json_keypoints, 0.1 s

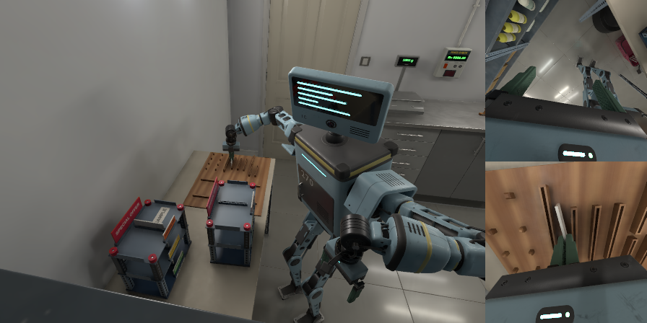R 240 -691 49, 0 1 -100, -92 40 0, 3. L 286 392 317, 0 0 -100, 0 -100 0, 110. Base. Camera 694 672 1032, -30 -76 -58, -93 37 0
{"right": {"points": [239.6, -692.0, 169.3, 250.0, -695.7, 49.3, 229.2, -686.6, 49.3]}, "left": {"points": [286.2, 391.5, 437.1, 286.5, 326.6, 317.0, 286.2, 456.6, 317.2]}, "base": [0.0, 0.0, 0.000]}

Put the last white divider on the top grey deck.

{"right": {"points": [239.6, -691.9, 171.8, 248.8, -695.1, 51.8, 230.4, -687.1, 51.9]}}
